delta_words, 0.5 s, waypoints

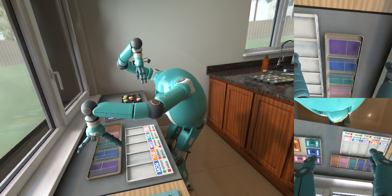R -65 212 983, 0 100 0, 35 0 -94, 126, tips 0 -75 146, 12 74 147, -12 74 147. L -283 474 596, 1 100 1, -98 1 -17, 126, tips 0 102 126, 12 -103 129, -12 -103 129. Base. Camera 604, -3 34 94, 100 9 0

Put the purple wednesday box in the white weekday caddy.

R left 30 down 20 away 41 tipaway 0 L down 8 near 1 tipaway 0t500487510i500512507m500512507 B500500500
